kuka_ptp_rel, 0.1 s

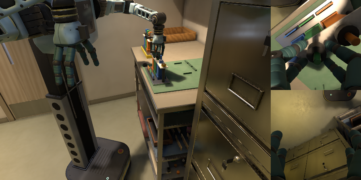R joints 99 94 -76 136 -73 107 134, 303 -329 1209, 0 0 -100, 0 100 0, 112, tips 19 -66 131, 19 66 131, -19 66 131, -19 -66 131. L joints 66 80 -80 116 -100 79 119, 399 348 1019, 0 0 -100, 13 99 0, 29, tips 19 23 131, 19 -23 131, -19 -23 131, -19 23 131. Torso joints 838. Base. Camera 605 -694 1402, -29 80 -52, 95 31 -6

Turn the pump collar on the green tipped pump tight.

R: PTP_REL {A1 -0.03, A2 0.03, A3 -0.04, A4 0.03, A5 -0.05, A6 -0.06, A7 -0.02}
L: PTP_REL {A1 2.69, A2 0.02, A3 -2.82, A4 -0.06, A5 0.39, A6 -0.29, A7 0.91}
L: GRIP(29.5)
